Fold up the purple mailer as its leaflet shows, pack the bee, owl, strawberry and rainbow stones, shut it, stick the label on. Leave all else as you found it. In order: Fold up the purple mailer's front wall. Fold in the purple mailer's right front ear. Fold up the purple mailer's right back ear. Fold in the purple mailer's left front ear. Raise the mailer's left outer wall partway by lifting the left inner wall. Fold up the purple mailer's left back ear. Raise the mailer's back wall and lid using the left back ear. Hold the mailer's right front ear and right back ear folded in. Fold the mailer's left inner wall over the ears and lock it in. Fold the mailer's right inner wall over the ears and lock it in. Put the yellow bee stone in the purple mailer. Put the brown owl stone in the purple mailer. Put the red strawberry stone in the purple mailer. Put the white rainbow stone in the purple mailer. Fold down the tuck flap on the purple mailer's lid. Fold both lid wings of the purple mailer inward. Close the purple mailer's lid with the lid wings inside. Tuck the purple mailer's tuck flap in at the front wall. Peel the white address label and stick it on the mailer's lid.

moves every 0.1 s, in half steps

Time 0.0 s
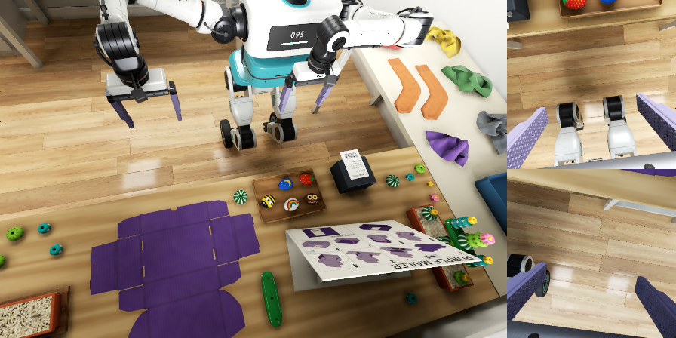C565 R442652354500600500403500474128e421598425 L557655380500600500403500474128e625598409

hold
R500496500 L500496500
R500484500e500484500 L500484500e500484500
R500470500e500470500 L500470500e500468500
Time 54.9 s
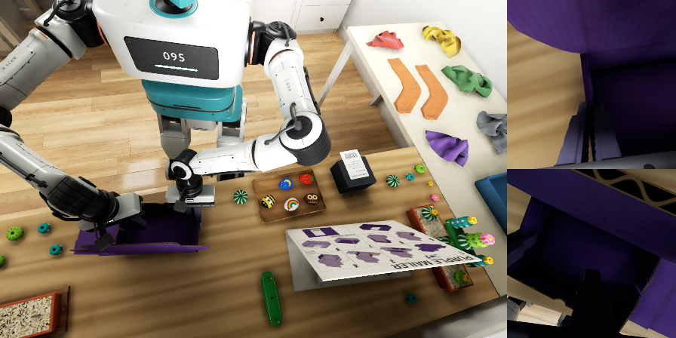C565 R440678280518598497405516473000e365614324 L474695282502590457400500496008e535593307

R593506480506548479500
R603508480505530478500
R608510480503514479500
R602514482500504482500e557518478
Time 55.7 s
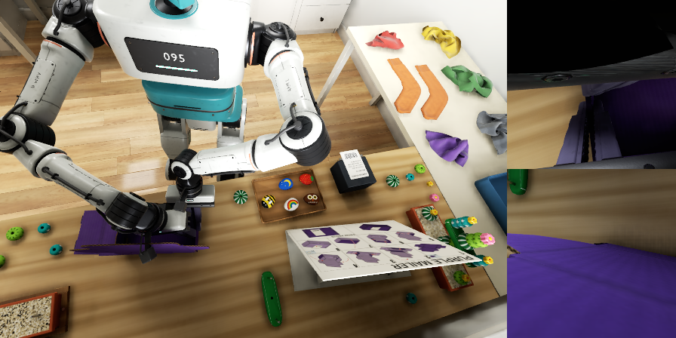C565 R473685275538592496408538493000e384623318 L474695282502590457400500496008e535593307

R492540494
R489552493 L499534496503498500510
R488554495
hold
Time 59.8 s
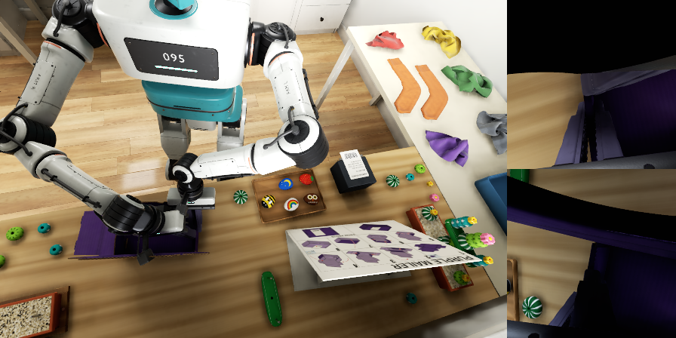C565 R473686275540592497408540493000e383625319 L474698281502591458400500496010e535595307

R480474498498500510500e495470494
R463456499497500513500
R436466504500502516500
R410488507503502519500
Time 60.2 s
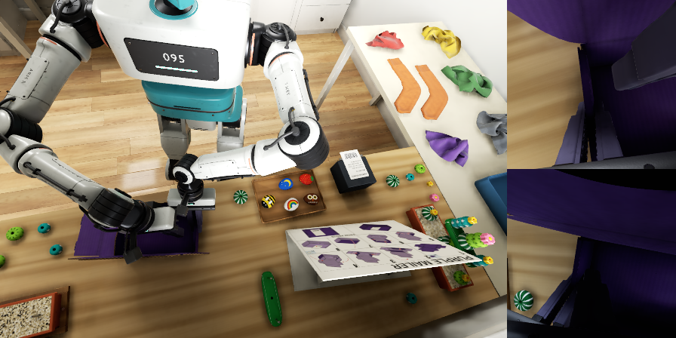C565 R462679275531595496405530494000e380619318 L474698281502591458400500496010e535595307

R399496506501500520500
R400498508501500520500
R400502508503500519500e456480519
R399504506504500517500e455480522
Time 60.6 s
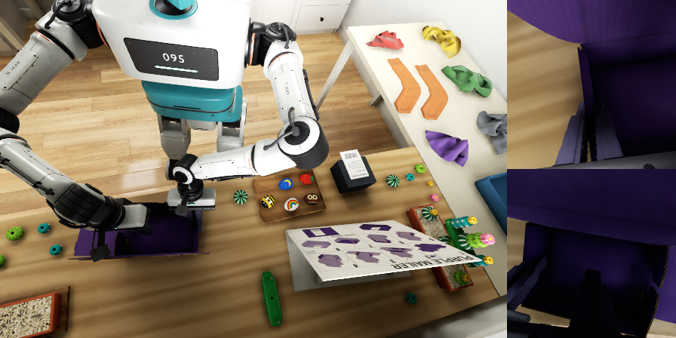C565 R440679277517598497402517494000e369615322 L474698281502591458400500496010e535595307

R399508506504500515500
R400514505503500513500
R401518507502500512500
R401518507503500510500
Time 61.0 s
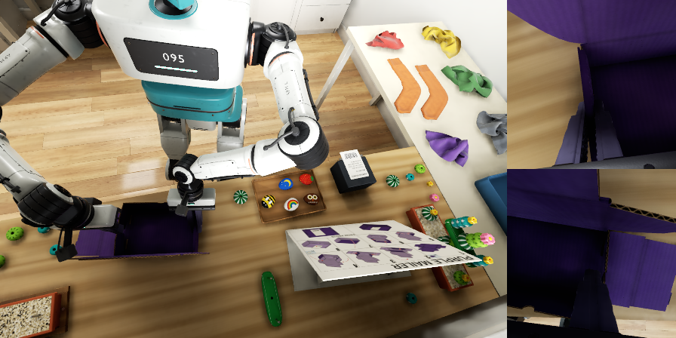C565 R418681278508600498400508495000e359614329 L474698281502591458400500496010e535595307

R400518505503500510500
R402520504503500510500e461494535
R404524504502502509500e464496535
R408528502501502507500e467500535
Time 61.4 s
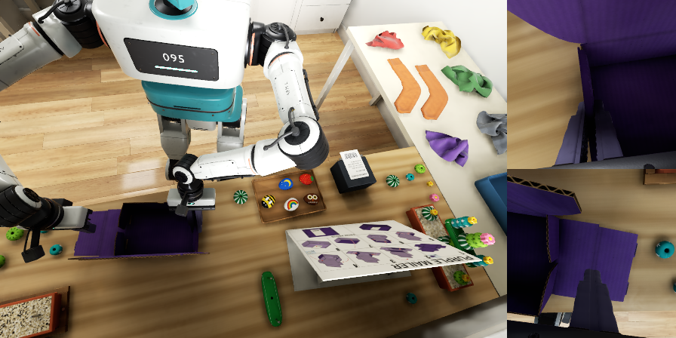C565 R397686278502600500400502495000e350613336 L474698281502591458400500496010e535595307

R413536499
R418544498
R421548498
R426546499
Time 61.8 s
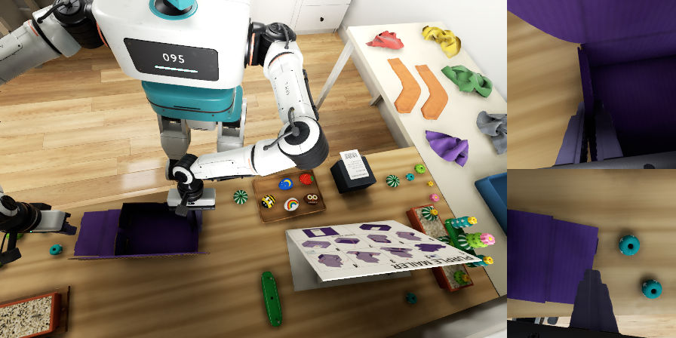C565 R379696278501600500400501495000e345616343 L474698281502591458400500496010e535595307

R455528499
hold
R499500498
hold
R502502499
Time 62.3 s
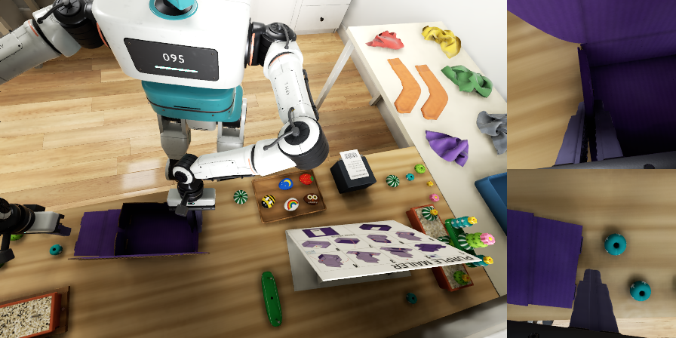C565 R375698277501600500400501495000e344617345 L474698281502591458400500496010e535595307

R503512497
R503522497
R502528496
R503526497
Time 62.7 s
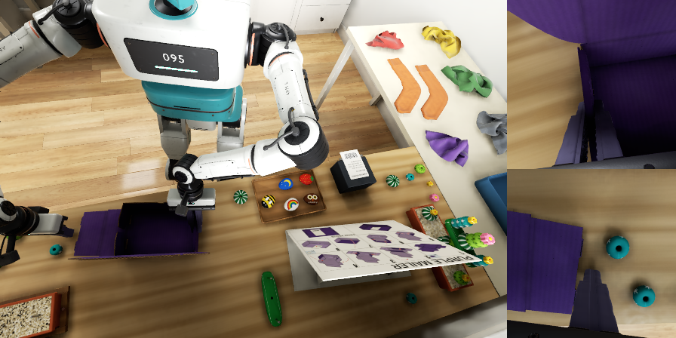C565 R376702277500600500400500496000e345618344 L474698281502591458400500496010e535595307

R510516499
R516506500
R520502499500498500500
R518502500
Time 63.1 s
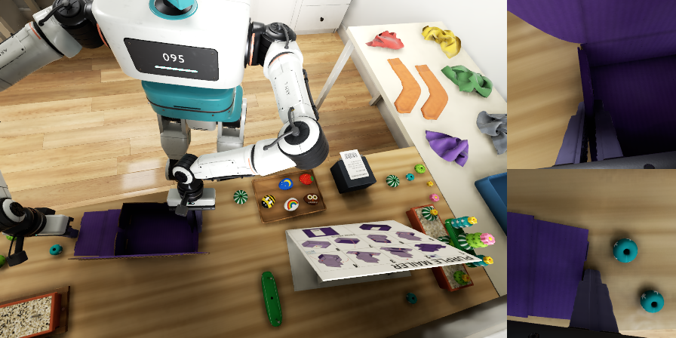C565 R378704277500600500400500495000e346620343 L474698281502591458400500496010e535595307

R513502500
R510500499
R510490499
R510480499e497486500
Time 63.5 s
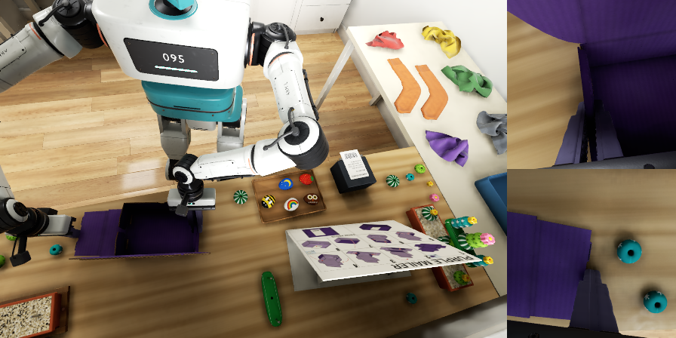C565 R379703277499600500400499495000e346619342 L474699281502591458400501495010e535595307

R513472500499500496500
R518466500501500492500
R527464501502500480500
R535464502501500470500
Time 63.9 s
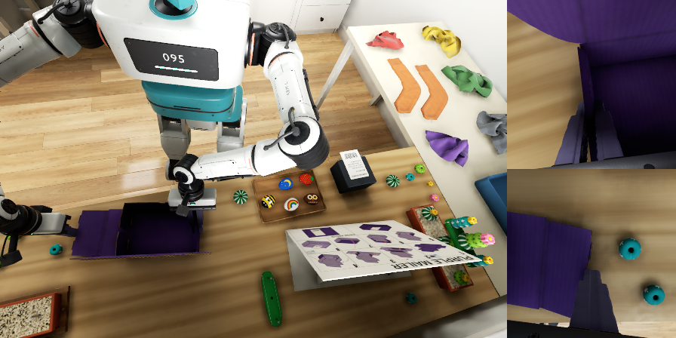C565 R381696277505600500400505496000e345617343 L475699281503591458400501495010e535595307

R541472502502498465500
R544482503502498462500
R544498503501498463500
R538508502500500469500
